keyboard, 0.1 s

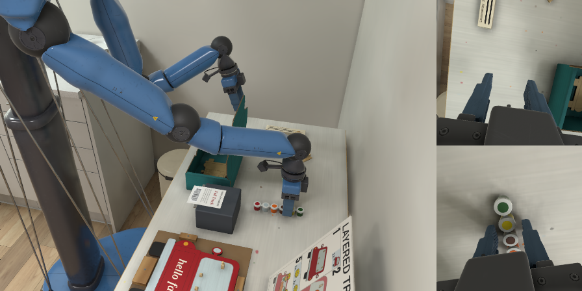R 208 828 831, -1 100 0, -19 0 -98, 37. L 77 710 1249, 30 95 -8, -26 0 -97, 48. Base. Camera 853, 0 59 81, 100 0 0

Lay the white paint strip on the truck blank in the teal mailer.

R> d1 f1 x25
